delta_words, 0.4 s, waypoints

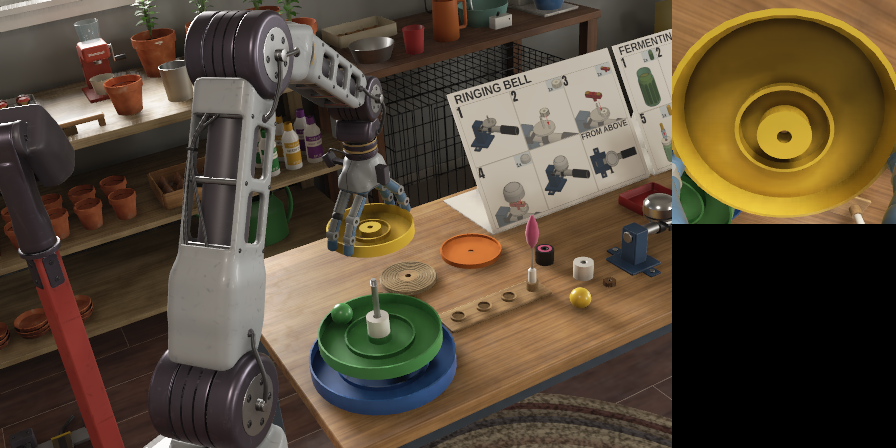R -22 703 1270, 1 100 1, 65 -1 76, 126, tips 19 -83 141, 18 85 140, -18 84 140, -18 -84 140. Base. Camera 835, -6 48 88, 99 12 0

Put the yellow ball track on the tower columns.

R left 1 up 55 near 111 tipaway 0t500515506i500474509m500477509r500525509
